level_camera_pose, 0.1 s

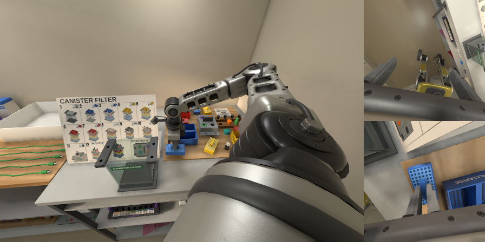R -32 441 380, 0 100 0, 0 0 100, 11. L -365 88 -42, 0 100 0, 59 0 81, 110. Base. Head -54 38. Camera 505, 0 61 79, 100 0 0
R492610345500600500500500600011 L409522239500600500559500581110 B500500500 E500500

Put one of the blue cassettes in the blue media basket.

R494601347500600500499500600000
